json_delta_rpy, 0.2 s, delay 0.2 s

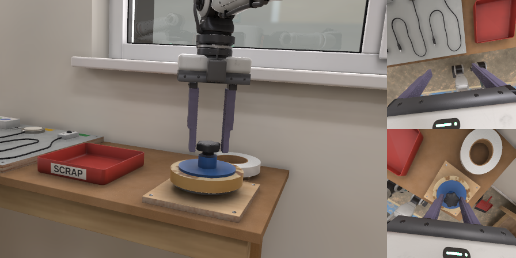R 466 -317 101, 0 0 -100, 45 -89 0, 51. L 341 185 181, 0 0 -100, 0 -100 0, 128. Base. Camera -161 -528 253, 92 36 -18, 37 -93 6

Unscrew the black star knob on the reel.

{"right": {"position": {"x": 0.4, "y": 0.0, "z": 0.3}, "rotation": {"roll": 0.0, "pitch": -0.1, "yaw": -5.2}, "grip": 0.45}}
